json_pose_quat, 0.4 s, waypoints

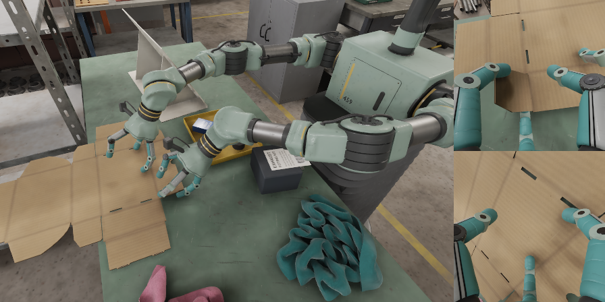R 784 -219 893, 51 -4 -86, -86 6 -51, 100, tips 0 -58 146, 51 29 147, -50 30 146. L 726 -53 904, 70 -14 -70, 12 -94 31, 62, tips 0 37 147, 34 -18 147, -31 -28 147. Base. Camera 810 387 1460, -36 -61 -71, -87 49 3
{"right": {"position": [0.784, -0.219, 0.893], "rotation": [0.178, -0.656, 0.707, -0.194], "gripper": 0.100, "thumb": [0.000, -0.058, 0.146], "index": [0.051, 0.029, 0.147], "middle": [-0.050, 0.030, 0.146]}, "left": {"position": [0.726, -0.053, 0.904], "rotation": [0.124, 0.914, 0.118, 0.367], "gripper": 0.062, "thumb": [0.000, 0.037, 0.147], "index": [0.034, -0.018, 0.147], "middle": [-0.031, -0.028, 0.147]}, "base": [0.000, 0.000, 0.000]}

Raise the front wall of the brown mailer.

{"right": {"position": [0.783, -0.217, 0.868], "rotation": [0.175, -0.658, 0.707, -0.189], "gripper": 0.115, "index": [0.047, 0.043, 0.147], "middle": [-0.056, 0.052, 0.143]}, "left": {"position": [0.725, -0.067, 0.905], "rotation": [0.123, 0.915, 0.119, 0.365], "gripper": 0.047, "index": [0.030, -0.018, 0.146], "middle": [-0.030, -0.012, 0.145]}}
